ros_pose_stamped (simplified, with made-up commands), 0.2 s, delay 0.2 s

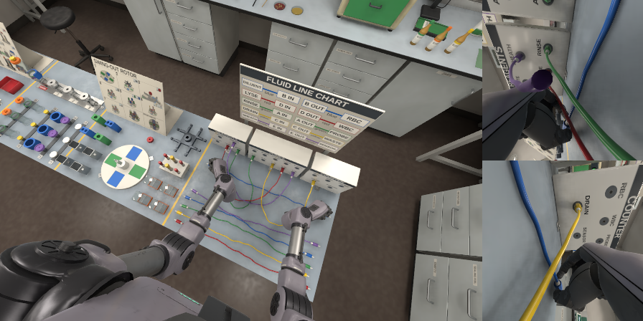R 448 -309 14, 2 -78 -62, 97 -14 20, 9, tips 13 30 124, 22 64 125, 5 44 74, -11 40 66, -27 37 59. L 443 300 14, 3 78 -63, -97 -13 -20, 8, tips 13 -30 125, 22 -63 126, 5 -43 74, -11 -40 66, -27 -37 60. Base. Camera 211 23 925, 33 15 -93, 42 -91 0
right_pose: {position: {x: 0.4484, y: -0.3093, z: 0.0143}, orientation: {x: 0.708, y: 0.558, z: -0.261, w: 0.346}}
right_gripper: {position: 0.0085}
right_thumb: {thumb_x: 0.0133, thumb_y: 0.0301, thumb_z: 0.1242}
right_index: {index_x: 0.0219, index_y: 0.0637, index_z: 0.1252}
right_middle: {middle_x: 0.0050, middle_y: 0.0436, middle_z: 0.0743}
right_ring: {ring_x: -0.0113, ring_y: 0.0402, ring_z: 0.0659}
right_little: {little_x: -0.0270, little_y: 0.0374, little_z: 0.0593}
left_pose: {position: {x: 0.4435, y: 0.2996, z: 0.0145}, orientation: {x: -0.704, y: 0.563, z: 0.257, w: 0.347}}
left_gripper: {position: 0.0078}
left_thumb: {thumb_x: 0.0132, thumb_y: -0.0304, thumb_z: 0.1245}
left_index: {index_x: 0.0218, index_y: -0.0629, index_z: 0.1261}
left_middle: {middle_x: 0.0050, middle_y: -0.0435, middle_z: 0.0744}
left_ring: {ring_x: -0.0113, ring_y: -0.0401, ring_z: 0.0661}
left_little: {little_x: -0.0270, little_y: -0.0374, little_z: 0.0599}
base: {forward: 0.0000, left: 0.0000, turn_left: 0.000}

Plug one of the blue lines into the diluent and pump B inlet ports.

right_pose: {position: {x: 0.4476, y: -0.3098, z: 0.0123}, orientation: {x: 0.708, y: 0.558, z: -0.260, w: 0.346}}
right_gripper: {position: 0.0002}
right_thumb: {thumb_x: 0.0152, thumb_y: 0.0355, thumb_z: 0.1243}
right_index: {index_x: 0.0218, index_y: 0.0587, index_z: 0.1252}
right_middle: {middle_x: 0.0050, middle_y: 0.0436, middle_z: 0.0747}
right_ring: {ring_x: -0.0114, ring_y: 0.0402, ring_z: 0.0658}
right_little: {little_x: -0.0270, little_y: 0.0374, little_z: 0.0594}
left_pose: {position: {x: 0.4428, y: 0.3002, z: 0.0127}, orientation: {x: -0.705, y: 0.563, z: 0.257, w: 0.347}}
left_gripper: {position: 0.0005}
left_thumb: {thumb_x: 0.0152, thumb_y: -0.0374, thumb_z: 0.1237}
left_index: {index_x: 0.0207, index_y: -0.0533, index_z: 0.1244}
left_middle: {middle_x: 0.0050, middle_y: -0.0435, middle_z: 0.0738}
left_ring: {ring_x: -0.0113, ring_y: -0.0401, ring_z: 0.0656}
left_little: {little_x: -0.0270, little_y: -0.0373, little_z: 0.0600}
base: {forward: 0.0001, left: 0.0000, turn_left: 0.000}
